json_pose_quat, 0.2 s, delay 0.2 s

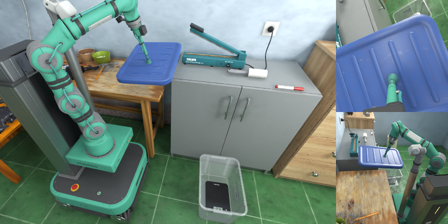R 304 295 911, 18 23 -96, -17 -95 -26, 0. Camera 597 -553 1321, -16 74 -65, 98 21 0
{"arm": {"position": [0.304, 0.295, 0.911], "rotation": [0.123, -0.985, 0.095, -0.080], "gripper": 0.000}}

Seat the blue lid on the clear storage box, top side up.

{"arm": {"position": [0.381, 0.227, 0.912], "rotation": [0.098, -0.984, 0.094, -0.116]}}
